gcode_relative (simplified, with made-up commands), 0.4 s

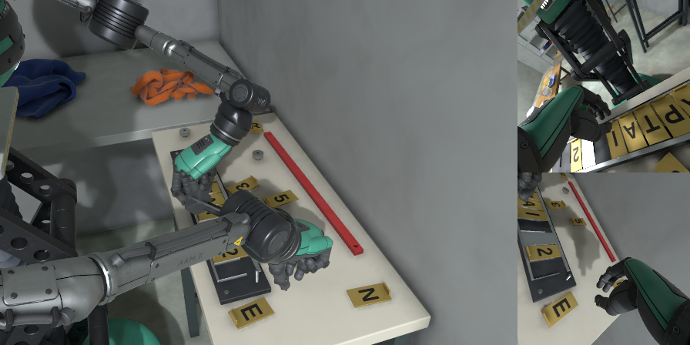R 428 -284 72, 3 1 -100, 79 62 3, 11, tips 15 34 124, 23 59 125, 6 59 125, -10 40 66, -22 39 59. L 342 -20 53, -1 0 -100, 100 9 -1, 9, tips 15 -36 124, 23 -59 125, 6 -59 125, -10 -42 58, -22 -41 52. Camera 228 -741 608, 26 78 -57, 95 -32 0

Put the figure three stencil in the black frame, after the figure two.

T1 G91 G1 X14.1 Y85.2 Z-3.2 A0.2 B0.2 C-4.6 S10.7
T2 G91 G1 X16.3 Y70.3 Z5.9 A0.2 B0.3 C31.6 S10.4
T2 M100 (ring) 0.1 1.6 4.0
T2 M100 (little) 0.0 0.7 4.0
